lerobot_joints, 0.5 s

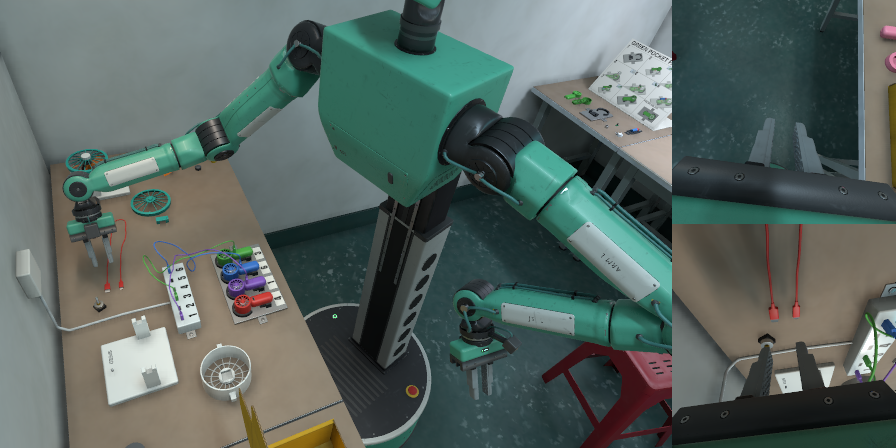R joints 24 32 -3 55 58 -83 -93, 601 -477 98, 12 44 -89, -96 28 1, 28. L joints -13 79 -65 140 -4 -90 -28, 167 438 193, 20 51 -84, 93 -37 -1, 22. Torso joints 846. Base. Camera 795 531 1126, -54 -49 -69, -73 67 9
{"right_j1.pos": 23.9, "right_j2.pos": 32.1, "right_j3.pos": -3.5, "right_j4.pos": 54.8, "right_j5.pos": 58.3, "right_j6.pos": -82.8, "right_j7.pos": -92.9, "right_grip.pos": 25, "left_j1.pos": -12.6, "left_j2.pos": 79.2, "left_j3.pos": -65.2, "left_j4.pos": 139.7, "left_j5.pos": -3.6, "left_j6.pos": -90.0, "left_j7.pos": -28.5, "left_grip.pos": 20, "t1.pos": 846.0, "forward.pos": 0.0, "left.pos": 0.0, "turn_left.pos": 0.0}

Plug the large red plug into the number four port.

{"right_j1.pos": 25.9, "right_j2.pos": 29.7, "right_j3.pos": 0.5, "right_j4.pos": 42.3, "right_j5.pos": 62.5, "right_j6.pos": -76.7, "right_j7.pos": -98.4, "right_grip.pos": 25, "left_j1.pos": -12.6, "left_j2.pos": 79.2, "left_j3.pos": -65.3, "left_j4.pos": 139.7, "left_j5.pos": -3.6, "left_j6.pos": -90.1, "left_j7.pos": -28.4, "left_grip.pos": 20, "t1.pos": 846.0, "forward.pos": 0.0, "left.pos": 0.0, "turn_left.pos": 0.0}
